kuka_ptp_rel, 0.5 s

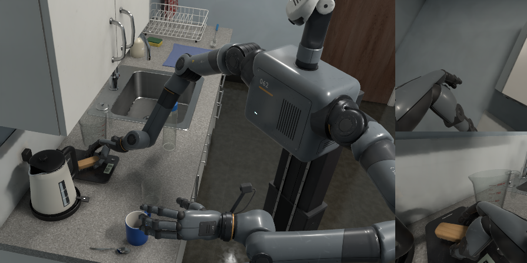R joints 5 65 -60 70 -25 -42 -159, 479 -583 46, 72 -2 -70, -5 -100 -1, 54, tips 17 11 124, 27 81 125, 6 81 125, -13 42 60. L joints 35 80 -48 110 -110 -11 -106, 573 97 457, 27 -93 -26, -92 -17 -35, 96, tips 17 13 122, 29 -106 123, 6 -107 125, -18 -107 121. Torso joints 941. Camera 928 632 1162, -50 -62 -60, -81 58 8

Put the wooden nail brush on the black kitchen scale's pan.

R: PTP_REL {A1 -0.64, A2 1.50, A3 0.29, A4 2.31, A5 0.71, A6 -0.75, A7 -0.39}
R: GRIP(59.1)
R: SET_thumb({thumb_x -0.1, thumb_y 1.0, thumb_z 0.0})
R: SET_ring({ring_x 0.3, ring_y -1.5, ring_z 5.3})
L: PTP_REL {A1 -0.06, A2 0.03, A3 0.04, A4 0.05, A5 0.03, A6 -0.02, A7 -0.03}
